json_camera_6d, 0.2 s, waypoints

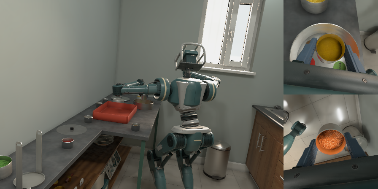R 431 -16 2303, -9 98 19, 27 -16 95, 59. L 21 10 2132, 17 52 84, 95 15 -28, 59. Base. Camera 545, 10 -98 -20
{"right": {"position": [0.431, -0.016, 2.303], "rotation": [-0.958, -0.134, 0.252, 0.272, -0.162, 0.949], "gripper": 0.059}, "left": {"position": [0.021, 0.010, 2.132], "rotation": [0.271, -0.842, 0.467, 0.947, 0.147, -0.284], "gripper": 0.059}, "base": [0.000, 0.000, 0.000]}

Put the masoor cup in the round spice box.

{"right": {"position": [0.431, -0.016, 2.302], "rotation": [-0.958, -0.135, 0.252, 0.273, -0.163, 0.948], "gripper": 0.051}, "left": {"position": [0.023, 0.011, 2.140], "rotation": [0.270, -0.842, 0.467, 0.948, 0.147, -0.283], "gripper": 0.051}, "base": [0.000, 0.000, 0.000]}
